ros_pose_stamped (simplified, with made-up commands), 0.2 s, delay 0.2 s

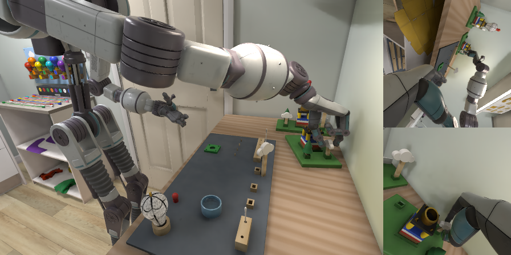R 900 -17 78, 13 -18 -97, 99 7 12, 8, tips 21 38 153, 23 79 155, 9 53 90. L 319 127 146, 30 -72 62, -69 29 66, 119, tips 21 14 152, 30 -130 154, 6 -130 154. Base. Camera 632 -689 415, -26 88 -40, 96 25 -7
right_pose: {position: {x: 0.9002, y: -0.0165, z: 0.0784}, orientation: {x: 0.682, y: 0.723, z: -0.021, w: 0.110}}
right_gripper: {position: 0.0076}
right_thumb: {thumb_x: 0.0211, thumb_y: 0.0378, thumb_z: 0.1526}
right_index: {index_x: 0.0234, index_y: 0.0788, index_z: 0.1547}
right_middle: {middle_x: 0.0090, middle_y: 0.0528, middle_z: 0.0902}
left_pose: {position: {x: 0.3188, y: 0.1273, z: 0.1462}, orientation: {x: 0.432, y: -0.037, z: 0.411, w: 0.802}}
left_gripper: {position: 0.1190}
left_thumb: {thumb_x: 0.0215, thumb_y: 0.0137, thumb_z: 0.1519}
left_index: {index_x: 0.0299, index_y: -0.1296, index_z: 0.1536}
left_middle: {middle_x: 0.0058, middle_y: -0.1301, middle_z: 0.1545}
base: {forward: 0.0000, left: 0.0000, turn_left: 0.000}

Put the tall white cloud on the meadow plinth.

right_pose: {position: {x: 0.9002, y: -0.0165, z: 0.0824}, orientation: {x: 0.682, y: 0.723, z: -0.021, w: 0.110}}
right_gripper: {position: 0.0090}
right_thumb: {thumb_x: 0.0212, thumb_y: 0.0368, thumb_z: 0.1536}
right_index: {index_x: 0.0231, index_y: 0.0781, index_z: 0.1547}
right_middle: {middle_x: 0.0081, middle_y: 0.0545, middle_z: 0.0927}
left_pose: {position: {x: 0.3186, y: 0.1272, z: 0.1459}, orientation: {x: 0.432, y: -0.037, z: 0.411, w: 0.802}}
left_thumb: {thumb_x: 0.0215, thumb_y: 0.0135, thumb_z: 0.1519}
base: {forward: 0.0000, left: -0.0001, turn_left: 0.000}
